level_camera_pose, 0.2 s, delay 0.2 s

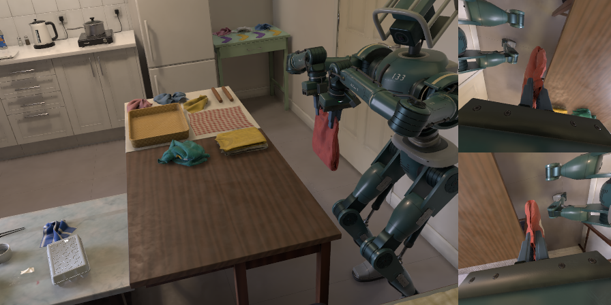R 291 616 1402, 6 98 -17, 97 -1 24, 6. L 315 615 1282, -4 98 17, -97 0 -23, 7. Base. Camera 1656, -4 48 88, 100 9 0
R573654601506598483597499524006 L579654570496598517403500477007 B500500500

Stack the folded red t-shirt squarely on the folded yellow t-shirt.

R573654601506598483597498524000 L579654570496598517403500477006 B531458492
